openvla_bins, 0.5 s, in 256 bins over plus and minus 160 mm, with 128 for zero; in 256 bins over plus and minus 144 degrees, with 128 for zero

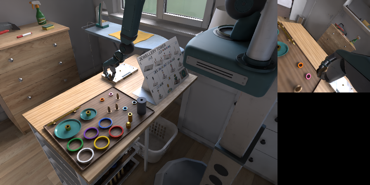R -163 -87 1045, 1 79 61, -87 -30 40, 7, tips 15 36 124, 24 58 125, 6 57 125. Base. Camera 1534, 0 -79 -61

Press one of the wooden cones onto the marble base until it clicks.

117 92 208 128 133 132 0 128 128 128 129 129 128 128 128 128 128 128 128
